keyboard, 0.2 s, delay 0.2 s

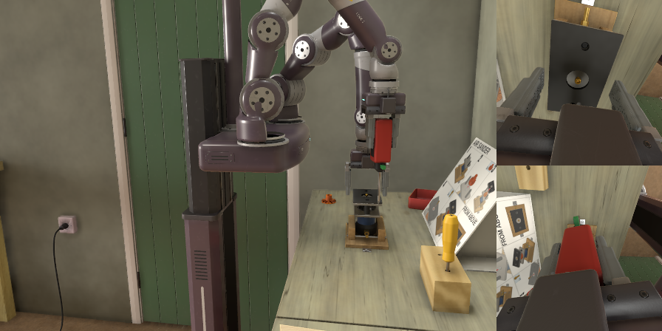R 326 196 1101, -1 100 1, -100 -1 -3, 46. L 339 371 1281, 0 100 1, -98 -1 21, 94. Base. Camera 518, -1 22 98, 100 3 0

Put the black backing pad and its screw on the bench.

R> x10
